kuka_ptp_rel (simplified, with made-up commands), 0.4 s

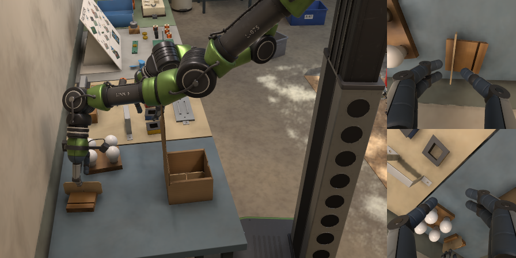R joints -32 7 96 -36 -79 -121, 517 -29 960, 5 -1 -100, -89 45 -5, 48, tips 0 -33 146, 12 32 146, -12 32 146. L joints -4 37 42 -36 -81 -73, 686 235 901, 11 -7 -99, -6 99 -8, 30, tips 0 24 145, 12 -23 147, -12 -23 147. Torso joints 768. Base. Camera 304 1170 1734, 4 -82 -57, -100 -5 -1

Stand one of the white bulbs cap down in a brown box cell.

L: PTP_REL {A1 0.03, A2 2.65, A3 -8.15, A4 -0.75, A5 4.39, A6 3.39}
L: GRIP(15.6)
L: SET_thumb({thumb_x 0.0, thumb_y -6.8, thumb_z 0.0})
L: SET_index({index_x 0.0, index_y 7.3, index_z 0.0})
L: SET_middle({middle_x 0.0, middle_y 7.3, middle_z 0.0})
